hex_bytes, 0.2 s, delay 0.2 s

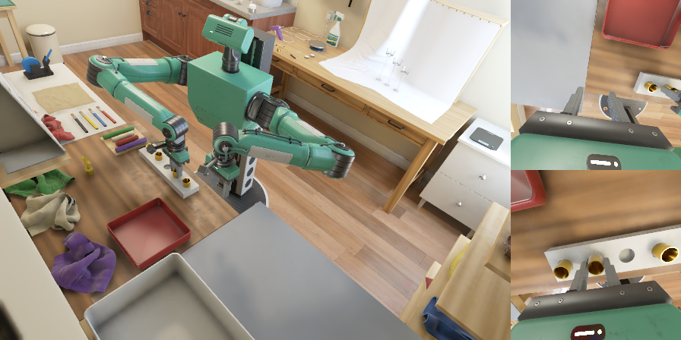R -188 875 904, 0 100 0, -70 0 71, 29. L -10 755 719, -1 100 0, -71 0 70, 48. Base. Camera 1727, 10 67 74, 99 -14 0

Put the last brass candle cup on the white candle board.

8097F67D0800800800C94800800800800800800901800800800
